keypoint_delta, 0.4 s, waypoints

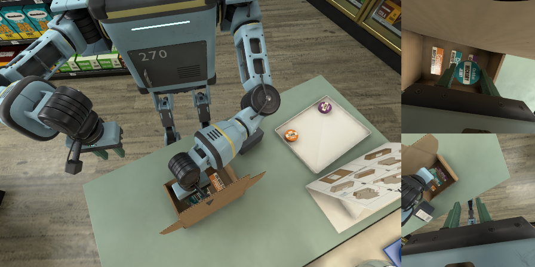R -273 544 237, 1 100 0, -99 1 -12, 35. L -68 802 177, 8 98 -16, -87 0 -49, 54. Base. Camera 1703, -6 88 47, 100 7 0

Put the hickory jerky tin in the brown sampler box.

R499500500 L500565500504500502496500498 B500499500
